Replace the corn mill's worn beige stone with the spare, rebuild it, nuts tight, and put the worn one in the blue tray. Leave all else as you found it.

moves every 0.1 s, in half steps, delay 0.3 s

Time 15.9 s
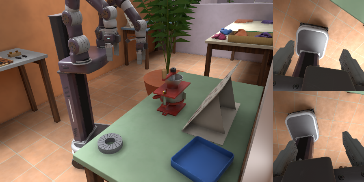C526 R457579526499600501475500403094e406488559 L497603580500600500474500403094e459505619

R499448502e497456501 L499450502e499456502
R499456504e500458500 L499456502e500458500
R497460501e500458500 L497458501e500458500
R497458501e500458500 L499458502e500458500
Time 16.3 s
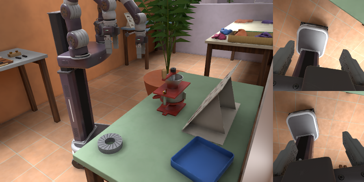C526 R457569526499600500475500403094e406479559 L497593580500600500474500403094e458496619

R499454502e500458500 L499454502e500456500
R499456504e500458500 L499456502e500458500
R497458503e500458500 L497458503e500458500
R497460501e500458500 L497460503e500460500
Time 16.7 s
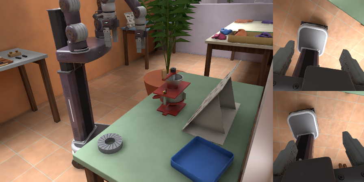C526 R457559526499600500475500403094e406470559 L498583580500600500474500403094e458486619

R499456502e500458500 L497458501e500458500
R499458502e500458500 L499458502e500460500
R499466502e503460499 L499464502e503462499
R497478503e505468498 L499478502e503472497
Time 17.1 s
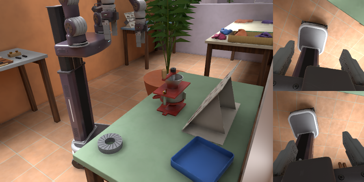C526 R457550526499600500475500403094e406461559 L497574580500600500474500403094e458477619

hold
hold
R499498502
hold
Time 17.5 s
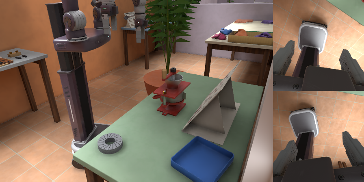C526 R456547526499600500475500403094e407454559 L498570580500600500474500403094e459472619

L497496503
B501499499
B504493497
B510484493
B517474488
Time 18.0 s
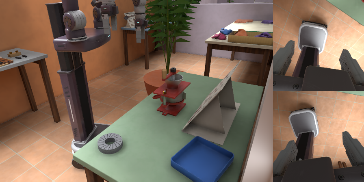C526 R457547526499600500475500403094e407454558 L497570580500600500474500403094e459472619

B522464483
B526457479
B530451476
B533446474
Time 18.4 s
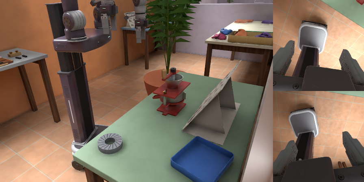C526 R457546514499600500471500404094e408454546 L499570565500600500471500404094e462472605

B534444474
B534444474
B533446474
B530450476
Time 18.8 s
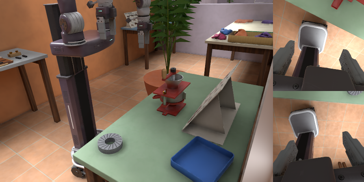C526 R457547487499600500465500406094e410454521 L503570536500600500464500407094e469472575

B527455479
B523463482
B518471486
B511482491
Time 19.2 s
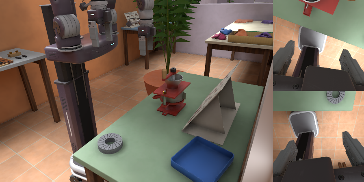C526 R454547457499600501458501409094e410454496 L504570502500600501458501409094e472471546

B505492496
hold
hold
hold
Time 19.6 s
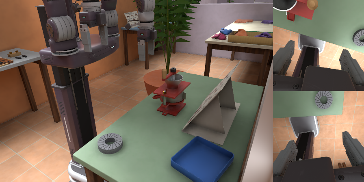C526 R452547443499600501455501411094e410454486 L503570486500600501454501411094e473471534

hold
hold
hold
hold
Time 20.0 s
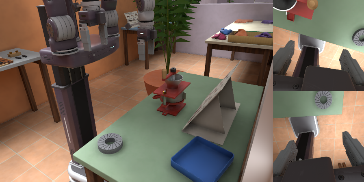C526 R452546444499600500455500411094e410454486 L503570488500600500454500411094e473472534

hold
R512506515500516500460 L518502515500508500460
R528516523500534500460 L542508526500518500460
R547526534500554500460 L567516539500528500460
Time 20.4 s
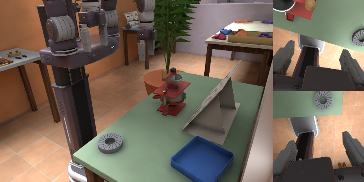C526 R452547444499600501455500411094e410454486 L503570487500600500454500411094e473472534

R561534543501570498473 L586520551500534500483
R567538550501580498500 L595520556498538499500
R566538552501580498500 L593522555499538497500
R564540553501582498500 L589526554499538497500
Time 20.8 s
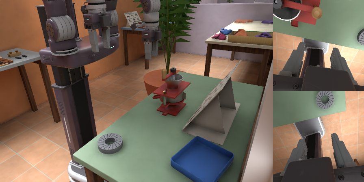C526 R459551449499600500430500428036e415455483 L514573493499600501441500419042e481474536

R564540551499582497500 L580534548501536498500
R564542551499580497500 L554544533501524498500
R561548548501576496500 L526546516501510498500
R551562540501566496500 L508528507
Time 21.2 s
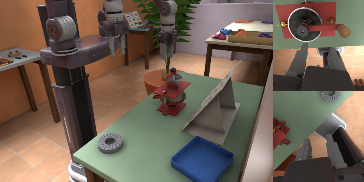C526 R476561460499600499401499488032e427458481 L535580505499600499419499442042e493480539

R538574531501552498500
R521566518501530498500e560530492 Le500502500
R507550509501512496500
R501528503
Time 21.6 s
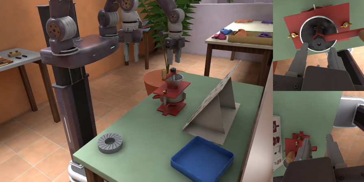C526 R486572468499600499406499533032e442465481 L539586508499600500416499445042e496484538

hold
hold
hold
hold
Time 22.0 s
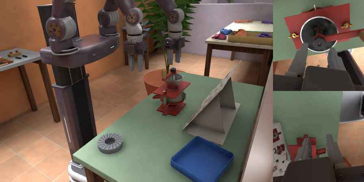C526 R488581469500600500409500542032e448468480 L539586508500600500416500445042e496484538

hold
R497498501 L497498501
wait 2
L494518500501502498500
R497498501 L494540498
L496546499
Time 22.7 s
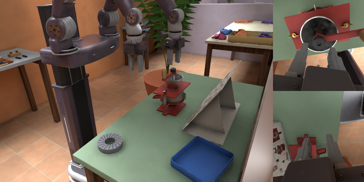C526 R488581470500600500409500541032e447468480 L539586508500600500416500445042e496484538

L498538499
L497522501
hold
hold
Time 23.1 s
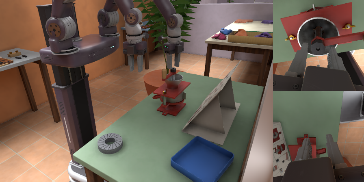C526 R488581469500600500409500541032e447468480 L538594507500600500416500446042e498489536

L497498501500502500460
L497498501500502500460
L496498499500500500471
hold
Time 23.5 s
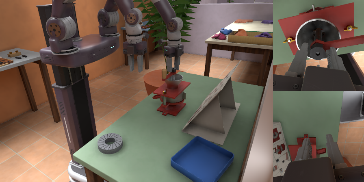C526 R488581470500600500409500541032e447468480 L538596507500600500416500446036e499489536

hold
hold
L496498499498456499500
L496498499498410499500
L496498499498390499500
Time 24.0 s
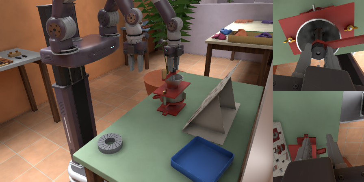C526 R488581470500600500409500541032e447468480 L538596507500600500416501446029e498489536

L496498499498388499500
L498498499498390499500
L497498501498392499500
L497498501498392499500
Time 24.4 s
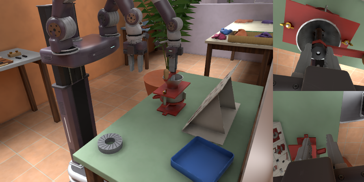C526 R488581470500600500409500541032e447468480 L538596507500600501472501404029e498489536

L497498501498394499500
L497498501498392499500
L497498501498392499500
L497498501498394499500
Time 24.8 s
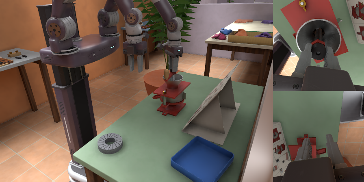C526 R488581469500600500409500541032e447468480 L538596507500600501549501413029e498489536

L497498503498392499500
L495498502500392500500
L495498502500394500500
L495498502500392500500
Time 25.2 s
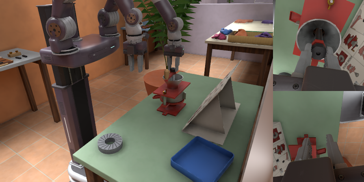C526 R488581469500600500409500541032e447468480 L538596507500600500597501476029e499489536

L495498502500398500500
L495498502500436500500
hold
hold
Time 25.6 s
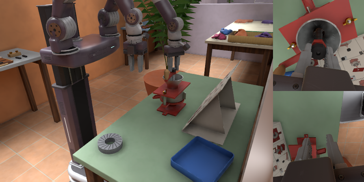C526 R488581470500600500409500541032e447468480 L539596507499600500586500551029e499489536

hold
L495498502500500500514
hold
hold
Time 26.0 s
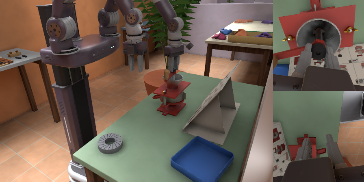C526 R488581470500600500409500541032e447468480 L539596507499600500581500559030e499489536

hold
L500500500500528500500
L497500501500576500500
L497498501501608498500
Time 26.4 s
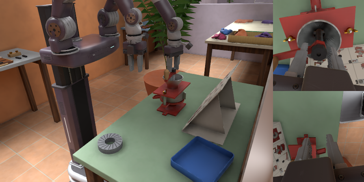C526 R488581470500600500409500541032e447468480 L538596507499600500581500559043e499489536

L497496501501618498500
L497498501500620500500
L497498501500620500500
L499498502500620500500
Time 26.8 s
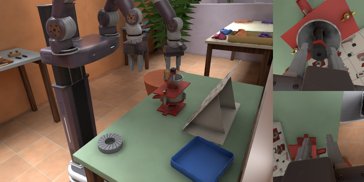C526 R488581470500600500409500541032e447468480 L538596507500600501600500494043e498489536

L499498502500622500500
L500498500500618500500
L498498499500618500500
L497498501500618500500
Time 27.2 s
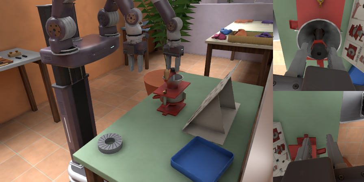C526 R488581470500600500409500541032e447468480 L538596507501600500556500417043e498489536

L497498501500620500500
L497498501502622501500
L497498501502622501500
L497498501500618500500
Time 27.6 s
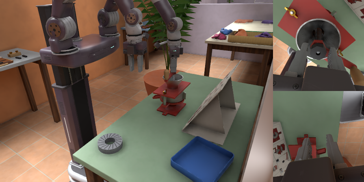C526 R488581470500600500409500541032e447468480 L538596507500600500472500404043e498489536

L499498502500620500500
L499498502500620500500
L497498501500620500500
L497498501499618497500
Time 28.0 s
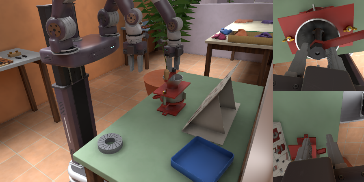C526 R488581470500600500409500541032e447468480 L538596507500600500407500463043e498489536

L498498499499620497500
L497498501500606500500
L497500501502582501500
L499500502500552500460
